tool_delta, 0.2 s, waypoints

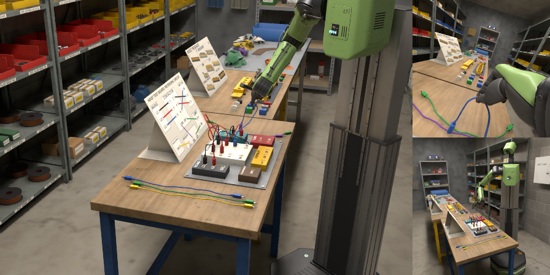R 222 710 2062, -20 87 44, 34 -36 87, 0, tips 15 41 125, 17 50 125, 6 45 63, -11 43 56. Base. Camera 1676, 0 40 92, 100 -1 0

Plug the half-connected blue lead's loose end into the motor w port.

R502502504497500502500t503525489i505477489m500500501r500499501 B500500500
